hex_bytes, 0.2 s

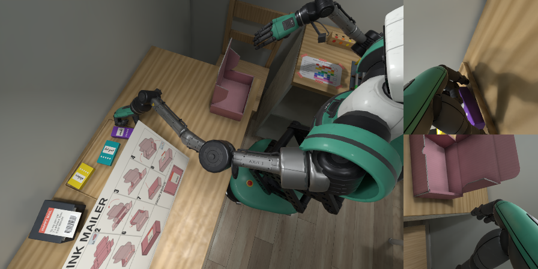R 305 601 679, -22 89 39, -90 -3 -43, 96, tips 15 -13 123, 21 105 124, 4 107 125, -13 107 121, -28 104 103. L -306 752 332, -20 85 -49, 93 0 -38, 65, tips 15 8 124, 15 -101 125, 6 -44 74, -10 -40 66, -22 -39 60. Base. Camera 1570, 2 93 37, 100 -2 0

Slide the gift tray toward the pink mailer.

8008008008008008000008008008008008008008008008008008008008008008008267FE83D80080080052D800800800800800800800800800800800800800800800800800800
